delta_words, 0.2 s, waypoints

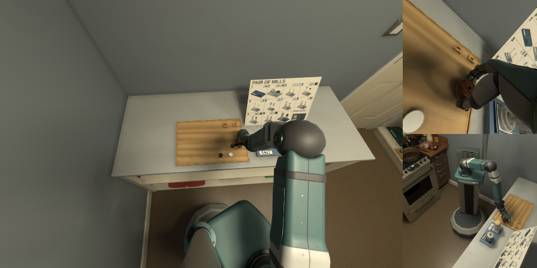R 239 852 405, 0 100 0, 12 0 99, 59, tips 15 9 125, 24 84 125, 6 84 125. Base. Head 62 62. Camera 885, 0 88 47, 100 0 0

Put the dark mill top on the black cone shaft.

R right 0 tipaway 0 close 8t500504500i500495500m500495500 B500500500
